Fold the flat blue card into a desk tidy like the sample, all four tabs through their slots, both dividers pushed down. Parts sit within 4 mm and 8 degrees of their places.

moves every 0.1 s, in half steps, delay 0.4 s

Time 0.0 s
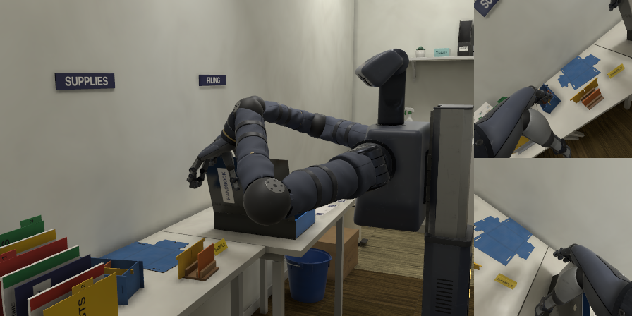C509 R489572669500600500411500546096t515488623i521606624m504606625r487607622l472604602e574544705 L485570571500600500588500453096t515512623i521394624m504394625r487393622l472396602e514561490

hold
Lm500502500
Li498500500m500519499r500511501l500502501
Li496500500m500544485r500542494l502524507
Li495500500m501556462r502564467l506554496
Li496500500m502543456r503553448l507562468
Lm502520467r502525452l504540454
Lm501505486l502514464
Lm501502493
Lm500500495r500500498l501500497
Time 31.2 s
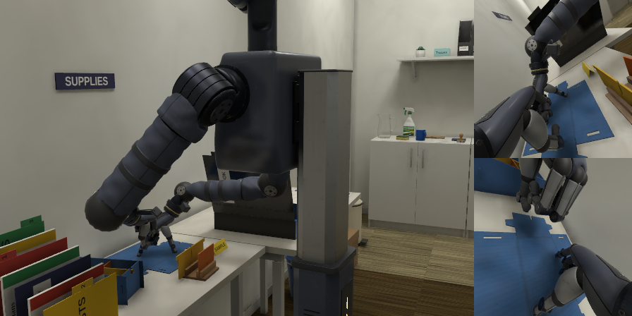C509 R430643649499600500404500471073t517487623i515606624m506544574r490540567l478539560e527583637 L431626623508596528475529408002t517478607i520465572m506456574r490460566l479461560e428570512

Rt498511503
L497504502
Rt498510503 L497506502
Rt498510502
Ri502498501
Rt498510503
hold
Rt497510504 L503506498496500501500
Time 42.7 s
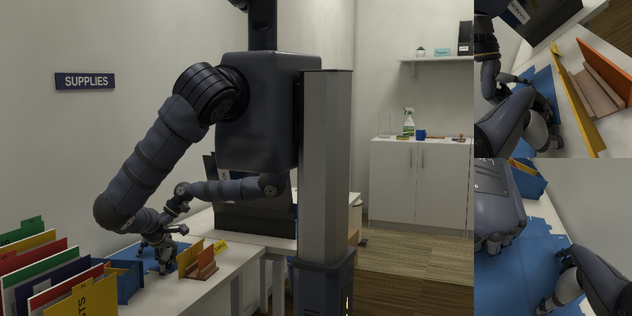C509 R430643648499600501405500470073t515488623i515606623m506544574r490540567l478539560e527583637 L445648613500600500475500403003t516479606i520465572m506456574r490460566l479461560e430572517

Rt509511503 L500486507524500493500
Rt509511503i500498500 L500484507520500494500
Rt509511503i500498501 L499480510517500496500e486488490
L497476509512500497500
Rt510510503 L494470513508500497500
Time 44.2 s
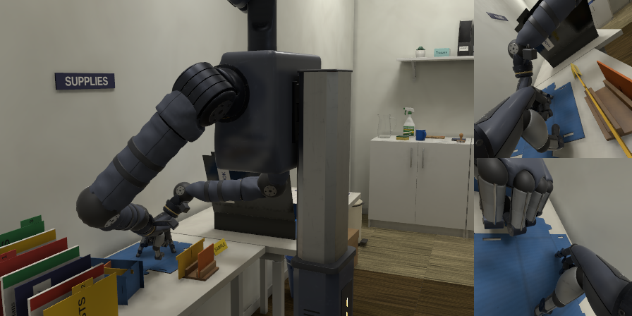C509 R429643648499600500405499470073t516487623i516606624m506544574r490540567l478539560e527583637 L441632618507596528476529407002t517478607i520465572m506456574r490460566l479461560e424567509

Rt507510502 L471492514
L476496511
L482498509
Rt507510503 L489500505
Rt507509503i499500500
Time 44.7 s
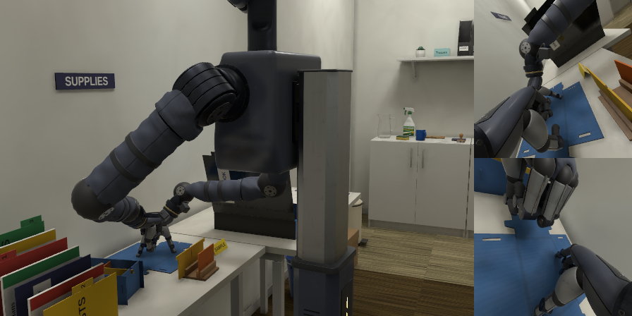C509 R429643648499600500405499470073t516487623i515605624m506544574r490540567l478539560e527583637 L435628621507596528476529407002t517478607i520465572m506456574r490460566l479461560e421563512

L497502502
Rt507509502
L500502500
L508510494494500502500
Rt507508502 L519520485488500503500
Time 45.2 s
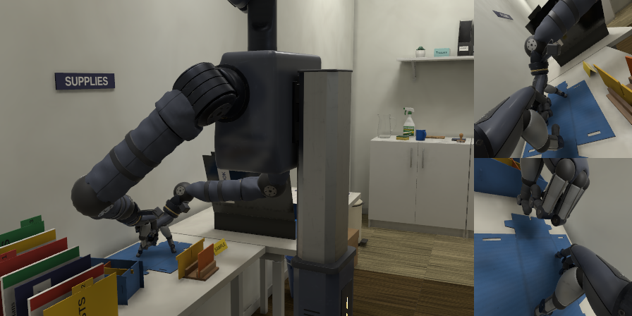C509 R429643648499600500405499470073t515486622i515605624m506544574r490540567l478539560e527583637 L431627623507596528476529408002t517478607i520465572m506456574r490460566l479461560e420563513

L533526478481500503500
Rt506507502 L540534471474498505500
L542536469474498508500
Ri500498501 L539534472476500507500
Rt505507502 L529534478481500503500
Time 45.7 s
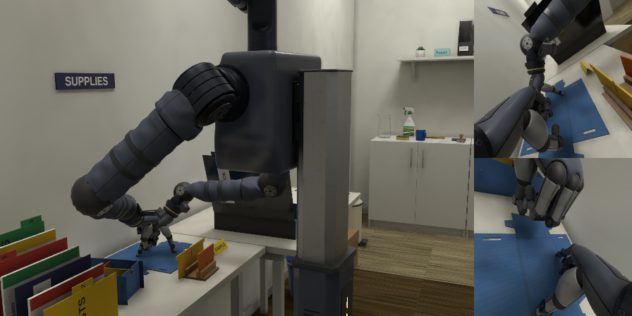C509 R429643648499600500405499470073t515487622i515606623m506544574r490540567l478539560e527583637 L432628622506596525476526407002t517478607i520465572m506456574r490460566l479461560e420562513

L519534485487500502500
L509542492494500502500
Rt504507501 L502546499498500501500
L498538501
Rt504506501 L499528503
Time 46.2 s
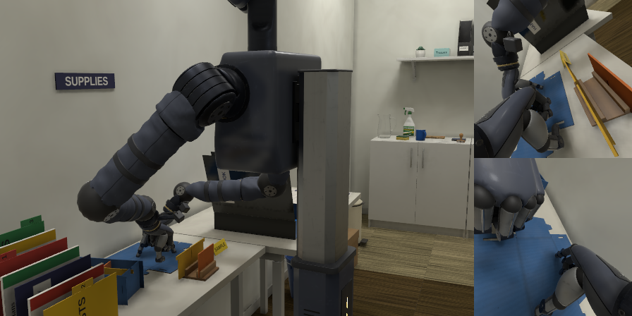C509 R429643648499600500405499470073t515487622i515606624m506544574r490540567l478539560e527583637 L443638613501600503475503403002t517478607i520465572m506456574r490460566l479461560e423566514

L501516509
R503520493t505505501 L503506512
Rt504505501 L503506515
Ri501497501 L504504514502500499500
L502500511509500496500
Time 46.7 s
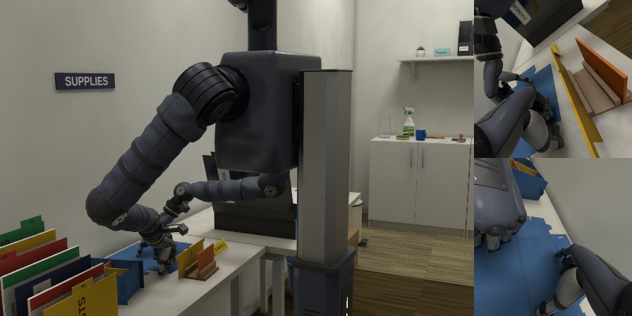C509 R430643648499600500404500470073t515487622i515606623m506544574r490540567l478539560e527583636 L445647612500600500476500403002t517478607i520465572m506456574r490460566l479461560e427569516

L501496509518500495500
R502520496 L503492508524500493500
L502488506528500491500
L500486507526500492500
L498484508521500496500
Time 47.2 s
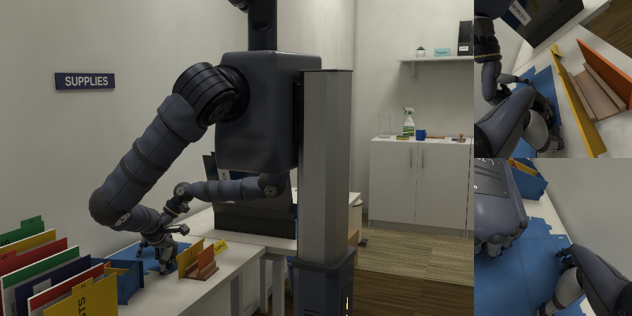C509 R429643647499600501404500470074t514486622i515606623m506544574r490540567l478539560e527583636 L446647614500600501476501403004t516480607i520465572m506456574r490460566l479461560e428569517

L498478508517500496500
L497476509512498497500
L493472512
L490466514503500498500
Ri501497501 L487464516
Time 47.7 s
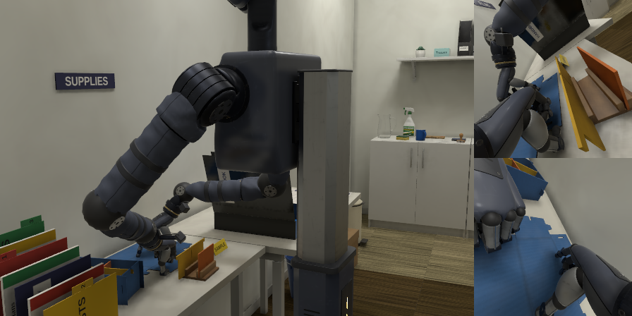C509 R429643647499600500404499470074t514486621i515606624m506544574r490540567l478539560e527583636 L446645614506598521476522405005t517481608i520465572m506456574r490460566l479461560e427569510

L482470509
L479472509e482480505
Ri500496501e503508486 L476474511e479478509
Ri500495501 L474478512e481480511
Ri500494501 L474482512
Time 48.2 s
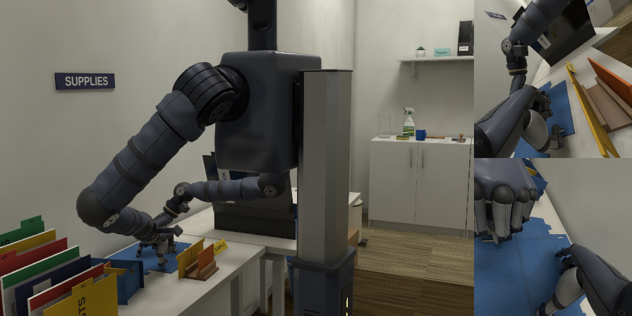C509 R429643647499600500404499471074t514486621i516606624m506544574r490540567l478539560e527583636 L444637616507596529477529407003t517478607i520465572m506456574r490460566l479461560e424567509

Ri500493502 L473484513
Ri500491502 L472486516
Ri500490503 L471490514
Ri501488503 L473494513
Ri501487503 L477496513
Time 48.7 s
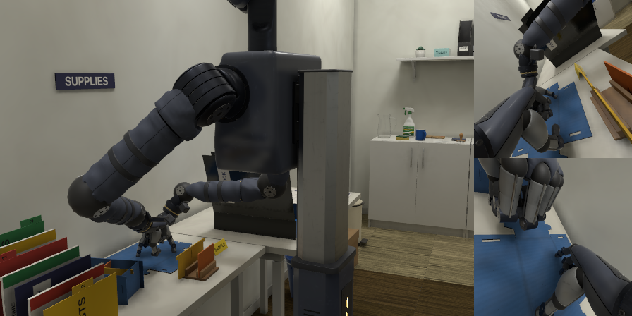C509 R429643647499600500404499470075t514485621i516606623m506544574r490540567l478539560e526584635 L438630619507596529477529407002t517478607i520465572m506456574r490460566l479461560e419562510

Ri501487503 L482498509
L489500505
L495500503
hold
hold
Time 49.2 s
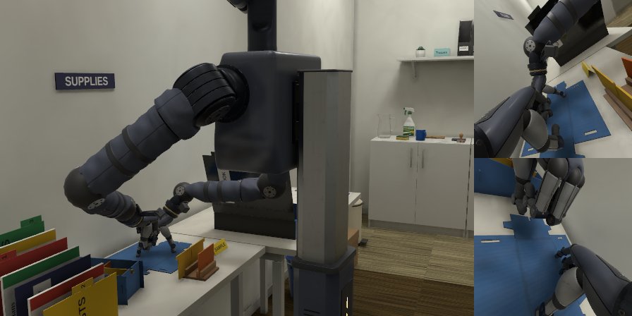C509 R429643647498600500404499470074t514485621i515604624m506544574r490540567l478539560e526584635 L432627622507596529477529407002t517478607i520465572m506456574r490460566l479461560e417558514

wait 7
Ri500489503
hold
hold
hold
hold
Ri501490502
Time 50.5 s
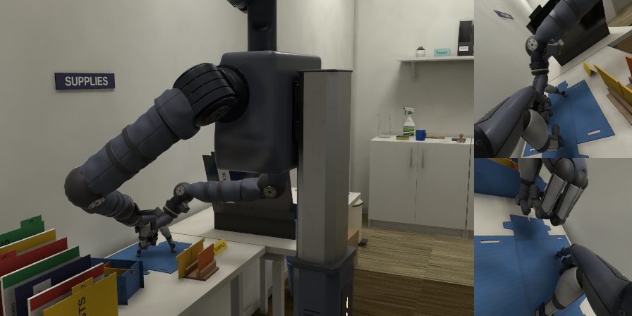C509 R429643647498600500404498471073t514485621i515602624m506544574r490540567l478539560e526584635 L431627623507596529477529407002t517478607i520465572m506456574r490460566l479461560e417558514

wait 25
Ri501490502
hold
hold
hold
hold
hold
hold
hold
L508510494494500502500
L522520486485500503500
L536528478479500504500
L544534473476500507500
L545538470476498507500
L540534473477498506500
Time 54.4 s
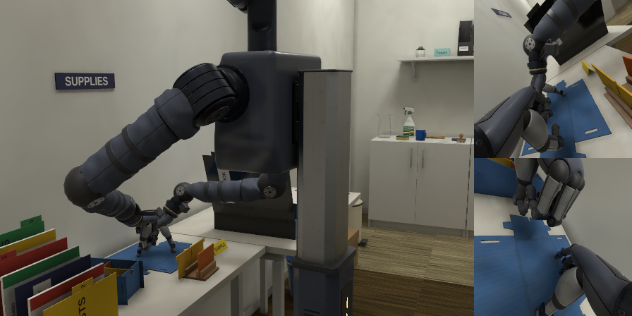C509 R429643647498600500404498471072t514486621i515602625m506544574r490540567l478539560e527584635 L432628622506597525476526406002t517478607i520465572m506456574r490460566l479461560e416558514

L531532482481500503500
L520534487487500502500
L510542493494500502500
L503546498
Rt504506501 L498540501
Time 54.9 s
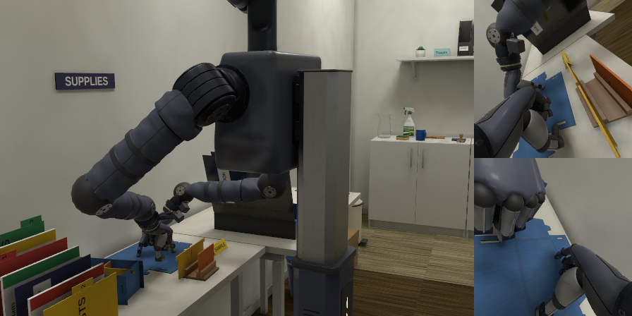C509 R429643647498600500404498471072t515486621i515602625m506544574r490540567l478539560e527584635 L443637613501600505476505403002t517478607i520465572m506456574r490460566l479461560e420562515

L498530501
L499516503
hold
hold
hold
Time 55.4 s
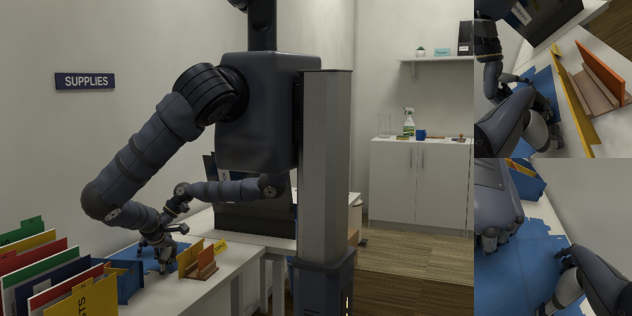C509 R429643647498600500404498471072t515486621i515601625m506544574r490540567l478539560e527584635 L445647612500600500476500403002t517478607i520465572m506456574r490460566l479461560e424566517

hold
hold
hold
hold
hold
hold
hold
hold
hold
hold
hold
hold
Ri502490502
hold
hold
hold
hold
hold
hold
Ri501490502
hold
hold
hold
hold
Ri500490502
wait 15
Ri502490502
hold
hold
hold
hold
hold
hold
Ri501490502
hold
hold
hold
Ri500490502
hold
hold
hold
hold
hold
hold
hold
hold
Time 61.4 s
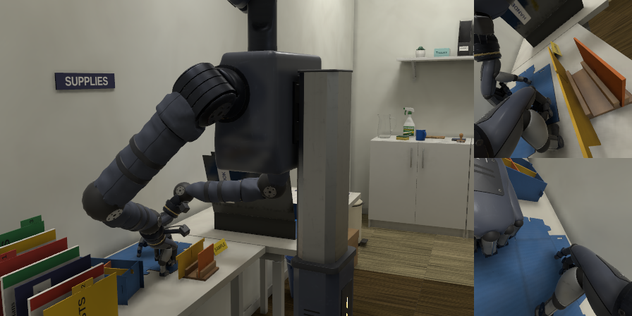C509 R429643647498600500404498471071t515487621i516601625m506544574r490540567l478539560e526584635 L446648612500600500476500403002t516478606i520465572m506456574r490460566l479461560e424566518

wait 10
Ri502490502
hold
hold
hold
L500506507
L502506513
Ri501490502 L502506513
L501506512
hold
L501506509
hold
hold
hold
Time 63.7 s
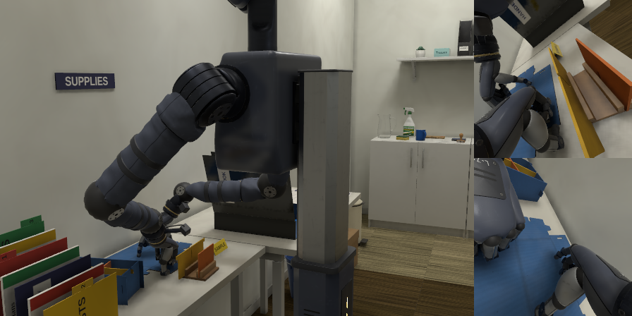C509 R429643647498600500404498471071t515487621i516601625m506544574r490540567l478539560e526584635 L446648613500600500477500403003t517479606i520465572m506456574r490460566l479461560e425567520

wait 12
L500502507509500496500
L502496506520500494500
L502492506524500493500
L499490506524500493500
L499492506518500495500e494496484
Ri501491502 Le498496497
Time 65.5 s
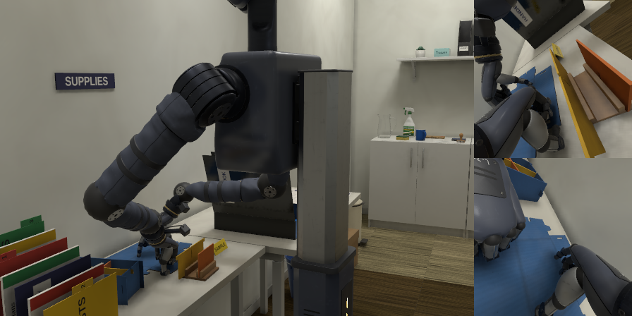C509 R429643647498600500404498471070t515487622i516600625m506544574r490540567l478539560e526584635 L446647614501600504476504403004t517480607i520465572m506456574r490460566l479461560e425567519

hold
hold
hold
Ri500491502
hold
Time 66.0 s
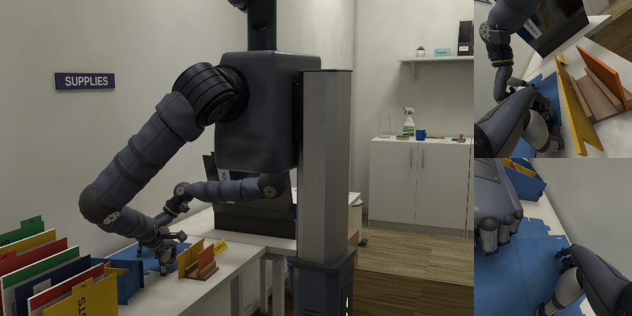C509 R429643647498600500404498471070t515487622i516600625m506544574r490540567l478539560e527584635 L446646614504598518477519405004t517480608i520465572m506456574r490460566l479461560e424567513

hold
hold
hold
hold
Ri501491502
hold
hold
hold
hold
hold
hold
hold
hold
hold
hold
hold
hold
Ri501491502
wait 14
L500492507508500497500
L500486507514500496500
Ri501491502 L498488508511500498500
hold
hold
hold
hold
